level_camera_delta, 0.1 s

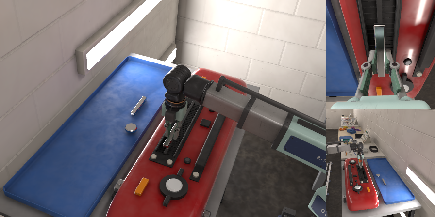R 84 886 936, 0 100 0, 93 0 -37, 17. Base. Camera 1006, 4 64 77, 100 -6 0

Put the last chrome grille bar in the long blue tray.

R455502506500500500484
